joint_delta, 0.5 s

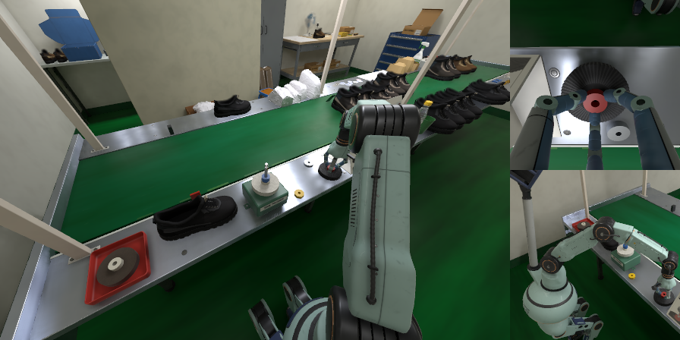R joints 49 41 72 10 60 -112, 387 -458 36, 1 -1 -100, 52 86 0, 28, tips 0 -22 146, 19 12 146, -20 11 146. Torso joints 165. Base. Camera 51 170 618, 62 -35 -70, -50 -87 0

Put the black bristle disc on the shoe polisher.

R495386615514424497485t500516493i482489490m520489489 B500500500
